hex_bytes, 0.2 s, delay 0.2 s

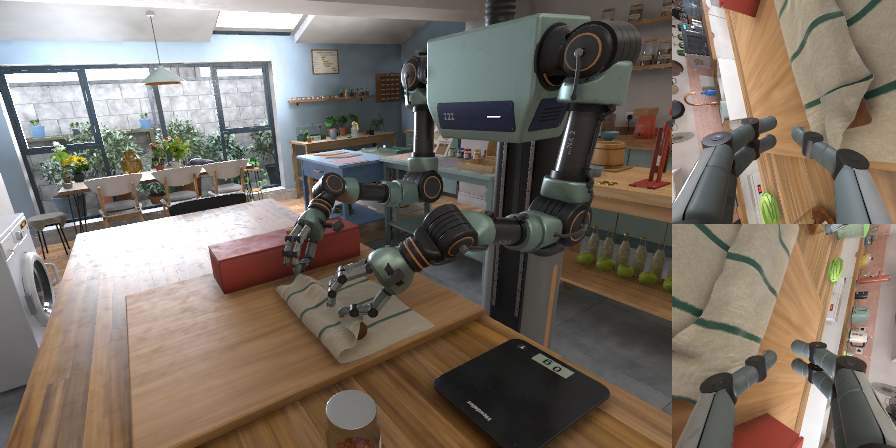R -117 354 792, -36 56 -75, -24 -83 -51, 15, tips 0 -16 146, 12 16 146, -12 15 147. L -15 355 607, -83 56 3, 56 83 -3, 15, tips 0 17 145, 12 -16 147, -12 -16 147. Base. Camera 463, -2 31 95, 100 6 0

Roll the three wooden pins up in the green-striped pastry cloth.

78E7A885580077C85BE148008008008008008008008008008148188A27FD7EA7F1DFD800800800800800800800800800800800800
